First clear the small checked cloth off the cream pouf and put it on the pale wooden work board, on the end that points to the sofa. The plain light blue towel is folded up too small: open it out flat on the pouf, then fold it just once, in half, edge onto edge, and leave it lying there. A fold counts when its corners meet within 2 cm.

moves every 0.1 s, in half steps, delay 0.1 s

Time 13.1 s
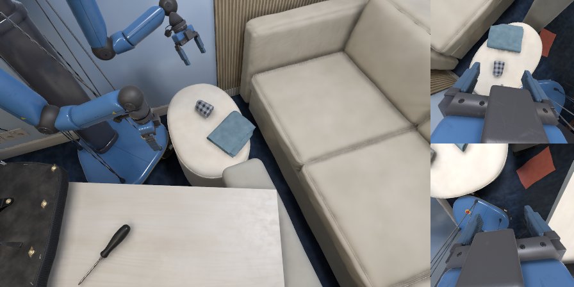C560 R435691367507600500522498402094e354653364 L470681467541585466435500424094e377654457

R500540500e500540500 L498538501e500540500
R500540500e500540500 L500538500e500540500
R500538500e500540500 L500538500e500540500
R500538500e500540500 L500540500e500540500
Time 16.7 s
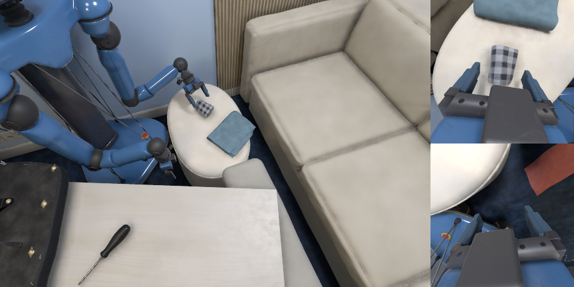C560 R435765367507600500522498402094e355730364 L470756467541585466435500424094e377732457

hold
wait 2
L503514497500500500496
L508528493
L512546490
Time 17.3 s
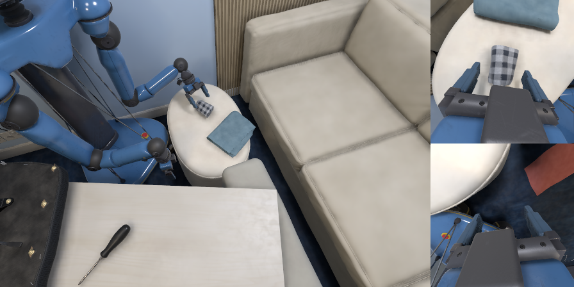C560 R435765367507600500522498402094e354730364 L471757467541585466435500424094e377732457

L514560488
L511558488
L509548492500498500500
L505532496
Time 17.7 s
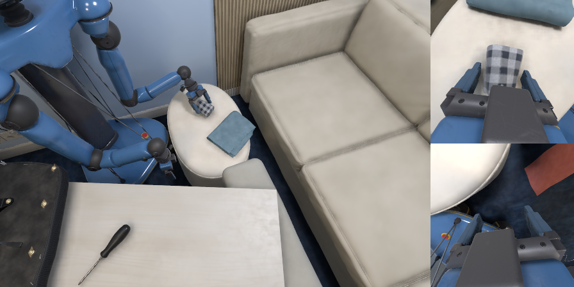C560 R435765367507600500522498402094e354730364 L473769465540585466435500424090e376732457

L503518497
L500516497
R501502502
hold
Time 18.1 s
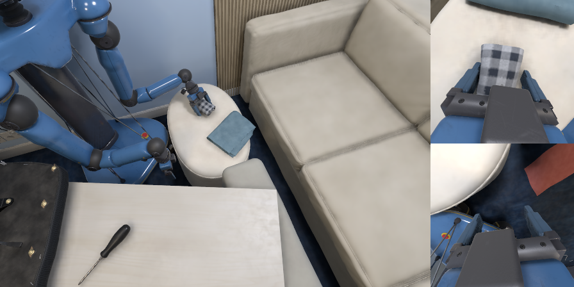C560 R435765367507600500522498402094e354730364 L474772464541585466436500423090e376732457

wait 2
L500516497500500503460
L500516497500500503460
L500516497498500501460
hold
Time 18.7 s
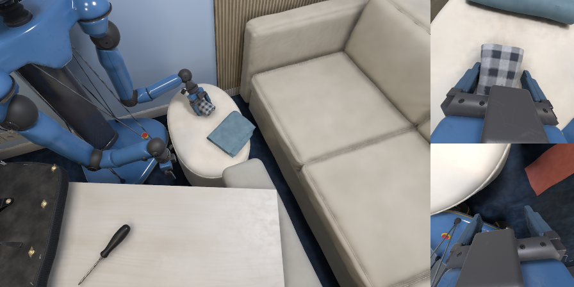C560 R435765367507600500522498402094e354730364 L474772464541585466436500423089e376732457

L500516497498500501460
L500516497500500503490
L500516497500500503490
L500516497500500503490
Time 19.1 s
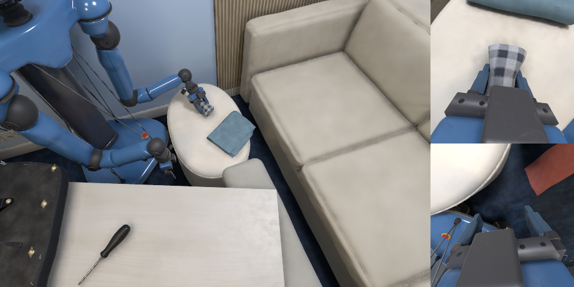C560 R435765367507600500522498402094e354730364 L474772464541584466436500423053e376732457

L499516496498500501490
L499516496498500501490
L495516491500502503490
L498516494500500503490
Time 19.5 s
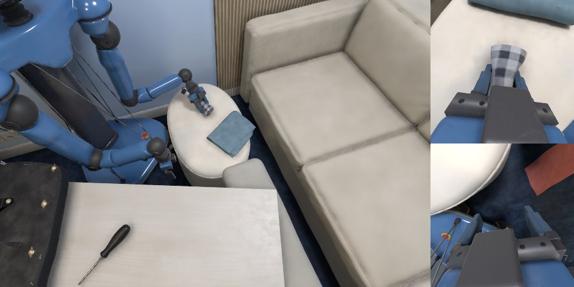C560 R435765367507600500522498402094e354730364 L474772465541584466436500423040e376732457

L500516497500500503490
L500516497500500500490
L502516499500500500490
L503516500500500503490
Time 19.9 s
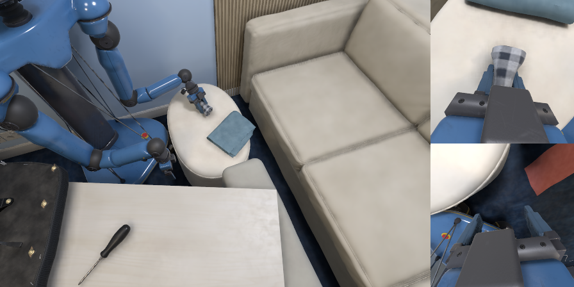C560 R435765367507600500522499402094e354730364 L474772464541584466435500424033e375732457

R502500499 L503516500500500503490
L503516500500498500490
R500502500 L506514500500498500490
L507504499500500500490
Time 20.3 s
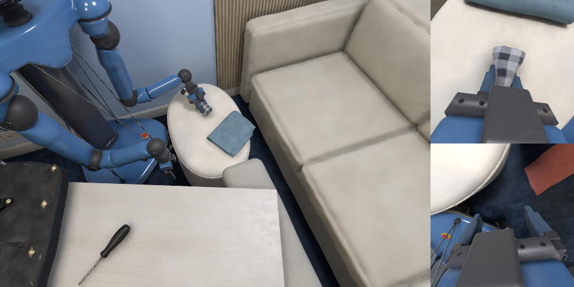C560 R435765367507600500522499402094e354730364 L474772464541584466436500424030e375732457

L508488493500500500490
L511458488499500498490
R500498500 L512430487497500497490
L513420484496500495500
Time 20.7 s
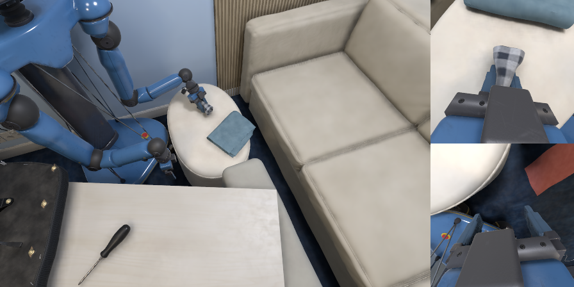C560 R435766367507600500522498402094e354730364 L475768463541584465436500423027e376732457

L513426484496500495500
L509444489
L505464493499500498500
L503482497
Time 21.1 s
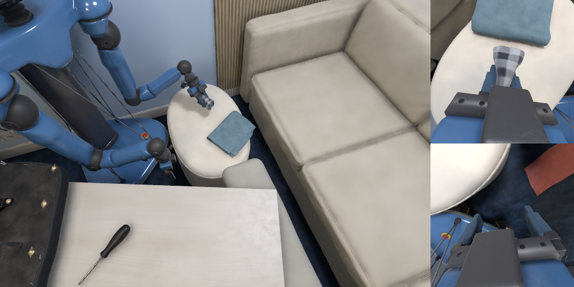C560 R435765367507600500522498402094e354730364 L477752460543583464436500423027e381732459

L502496499
L500500500499500498500
hold
hold
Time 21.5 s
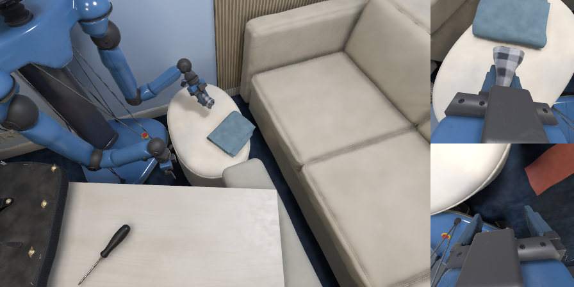C560 R435765367507600500522498402094e354730364 L478750459544582463436500423027e381732459

hold
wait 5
L503492492
L507482484
L514468470499500498500
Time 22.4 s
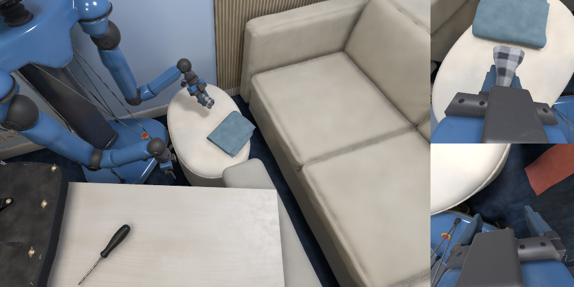C560 R435765367507600500522498402094e354730364 L478750458544582463436500423027e381732459

L519454457497500497500
L523440444496500495500
L526430433496500495500
L530424427496500495500
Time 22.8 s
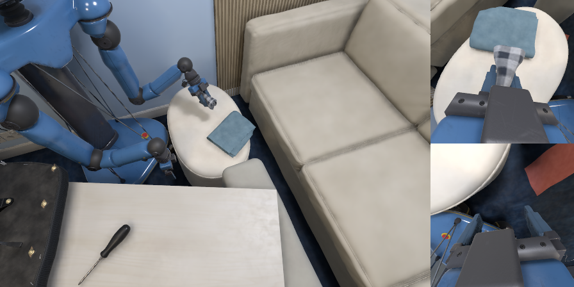C560 R435765367507600500522498402094e354730364 L482740449546580462436500423027e386732460

L530424427496500495500
L528426426495500494500
L527430421
L526434417496502498500
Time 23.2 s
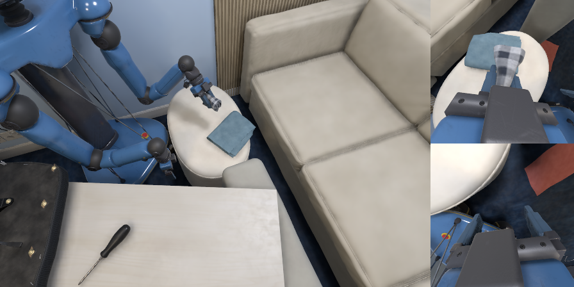C560 R435766367507600500522498402094e354730364 L488724433549578460436500423027e400731459

L526440414496502498500
L525444413497500497500
L524446408
L524446408497500497500
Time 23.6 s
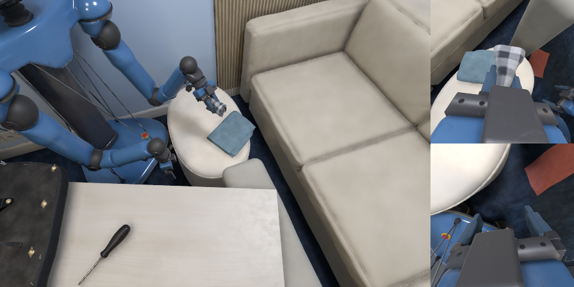C560 R435766367507600500522498402094e354730364 L494710414549576458436500424027e415726452

L524448408
L524450408
L523454407499502498500
L519462402
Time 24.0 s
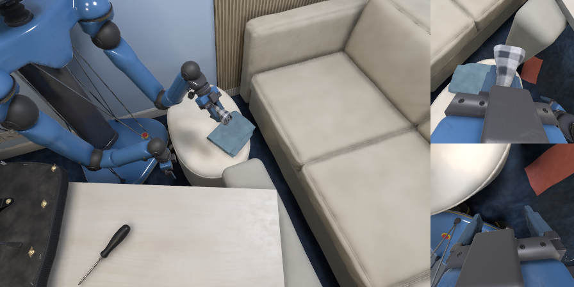C560 R435766367507600500522498402094e354730364 L500699393550575457436500424027e427719439

L516472399499504498500
L514480396499506498500
L510488394499506498500
L508490393499508498500
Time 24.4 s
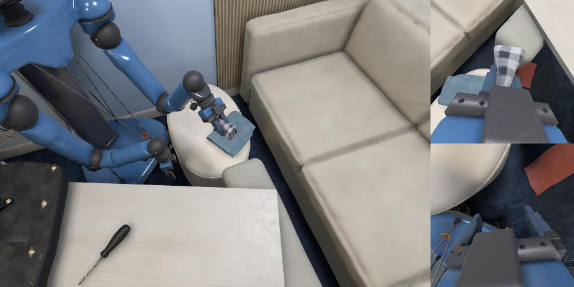C560 R435766367507600500522498402094e354730364 L503692371549575456433500425027e433710426

L510492392499508498500
L510494392499508498500
L508494393499508498500
L505496393499510498500
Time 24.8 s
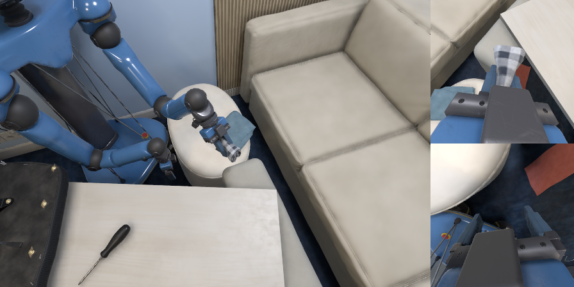C560 R435766367507600500522498402094e354730364 L505691347547575453430500429027e434701414

L505498393499510498500
L503502392499510498500
L500504392497510500500
L498508396497510500500
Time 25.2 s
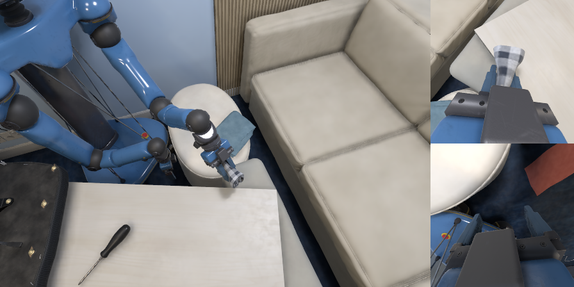C560 R435766367507600500522498402094e354730364 L506690323545574450425500433027e435690403

L500514405499510498500
L503524421499508498500
L506532437497506500500
L509536458497504500500
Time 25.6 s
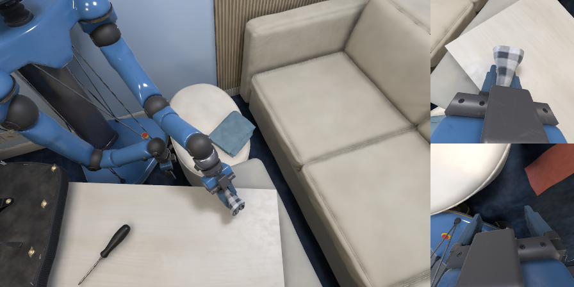C560 R435766367507600500522498402094e354730364 L506694302542574447422500438027e435675393

L510534478499504498500
L508528491
L505518496
L502508499
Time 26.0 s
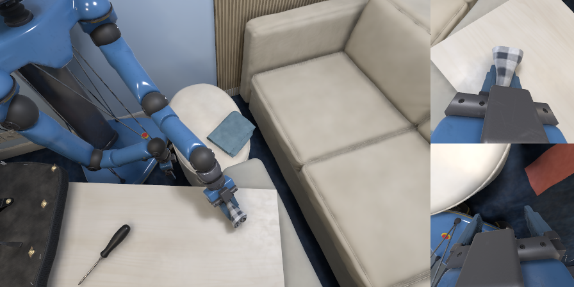C560 R435766367507600500522498402094e354730364 L508701295541573446420500439027e436668390

L502502499
hold
hold
hold
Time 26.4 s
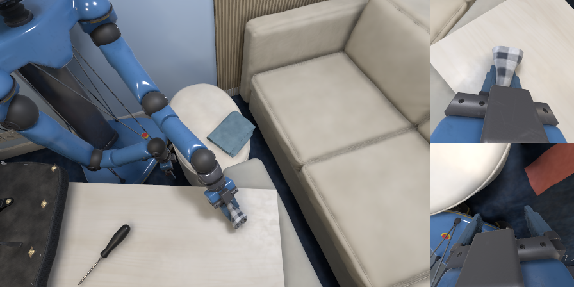C560 R435766367507600500522498402094e354730364 L508702295541573446420500439027e436667390

hold
L498500501500500500540
L498500501500500500540
L500500500500502500540
L500498500500502500540
L500498500500500500539
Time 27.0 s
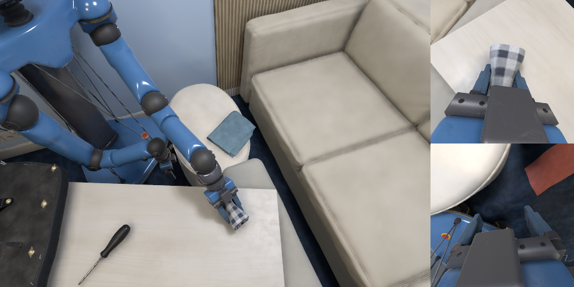C560 R435766367507600500522498402094e354730364 L508702295541573446420500439055e436668390

hold
hold
hold
hold
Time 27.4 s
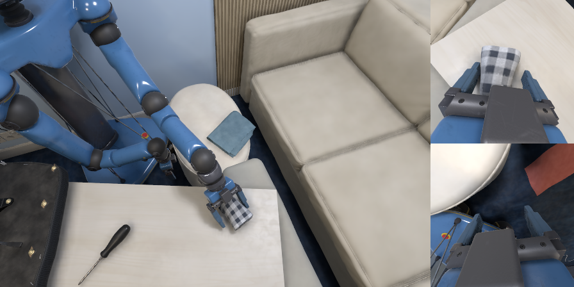C560 R435766367507600500522498402094e354730364 L508702295541573446420500439094e436668390

hold
L500498500
L498490501
L497478505502500499500
L495460512503500497500
L493446519506500498500
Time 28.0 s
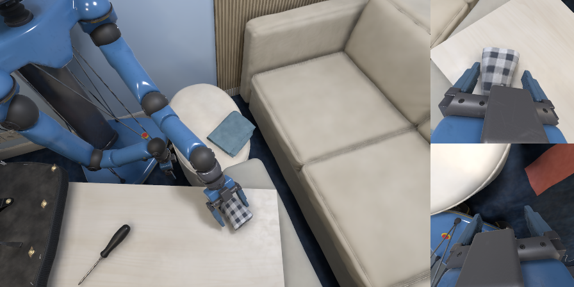C560 R435766367507600500522498402094e354730364 L508698296542573446420501439094e436668390

L492440533509502498500
L489442549511504498500
L489456570514508498500
L490472587517512498500
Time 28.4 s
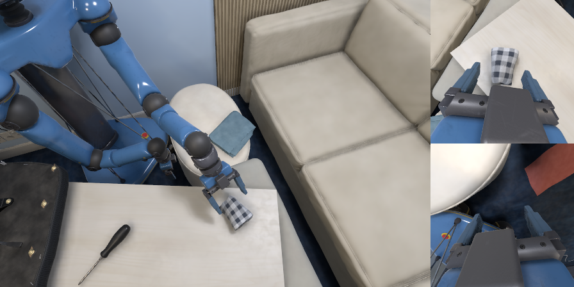C560 R435766367507600500522499402094e354730364 L505686304542576450419507442094e436671392

L492488599518514500500
L493496606520516502500
L493502609520518502500
L492508607520518499500
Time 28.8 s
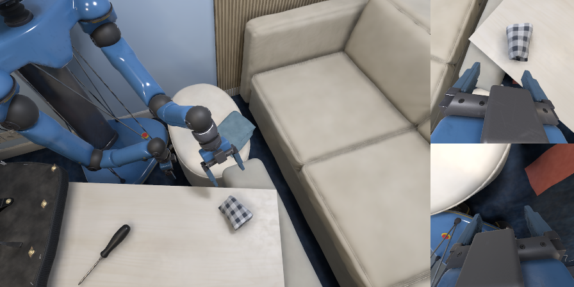C560 R435766367507600500522499402094e354730364 L504683326537582457413514453094e438681399

L492518604519518497500
L492530599516520497500
L495544596515522495500
L497554592513522494500
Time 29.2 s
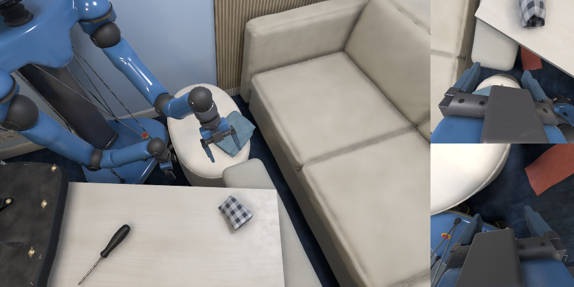C560 R435766367507600500522499402094e354730364 L502688349534586462408522468094e440691408

L497560589510522494500
L496564588510522494500
L496564588512524492500
L496564588512524492500
